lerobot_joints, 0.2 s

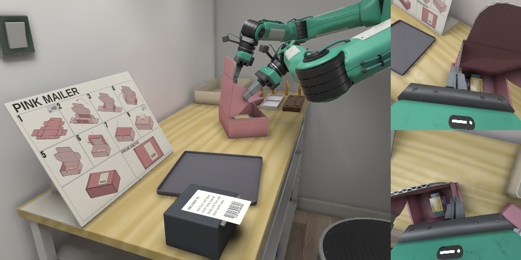R joints 72 35 -77 98 60 -80 48, 670 -133 174, 35 9 -93, 23 -97 -1, 2. L joints 65 22 -86 111 17 -102 98, 605 59 156, 72 22 -65, 30 -95 1, 2. Torso joints 683. Base. Camera 544 1101 407, 22 -91 -34, -97 -22 -4
{"right_j1.pos": 72.3, "right_j2.pos": 35.0, "right_j3.pos": -76.7, "right_j4.pos": 98.0, "right_j5.pos": 60.5, "right_j6.pos": -79.9, "right_j7.pos": 47.9, "right_grip.pos": 2, "left_j1.pos": 64.8, "left_j2.pos": 22.1, "left_j3.pos": -85.9, "left_j4.pos": 110.7, "left_j5.pos": 17.2, "left_j6.pos": -102.5, "left_j7.pos": 98.1, "left_grip.pos": 2, "t1.pos": 682.7, "forward.pos": 0.0, "left.pos": 0.0, "turn_left.pos": 0.0}

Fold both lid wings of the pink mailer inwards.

{"right_j1.pos": 69.6, "right_j2.pos": 39.1, "right_j3.pos": -77.9, "right_j4.pos": 104.9, "right_j5.pos": 51.4, "right_j6.pos": -74.1, "right_j7.pos": 53.4, "right_grip.pos": 0, "left_j1.pos": 63.9, "left_j2.pos": 21.4, "left_j3.pos": -91.6, "left_j4.pos": 111.6, "left_j5.pos": 7.4, "left_j6.pos": -104.3, "left_j7.pos": 102.5, "left_grip.pos": 0, "t1.pos": 682.1, "forward.pos": 0.0, "left.pos": 0.1, "turn_left.pos": 0.0}
